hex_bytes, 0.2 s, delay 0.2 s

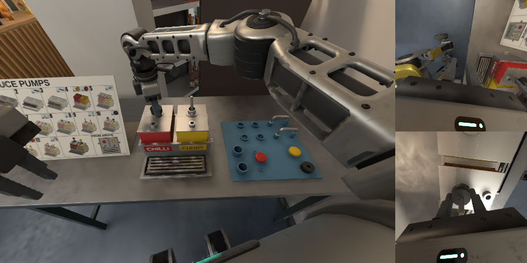R -149 337 403, 0 100 0, 36 0 -93, 40. L -262 235 93, 0 100 0, 10 0 100, 22. Base. Head -17 49. Camera 1266, 0 75 66, 100 0 0

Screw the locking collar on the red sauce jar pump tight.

80080080580480489AB89800800800800800800CC8800800800800800
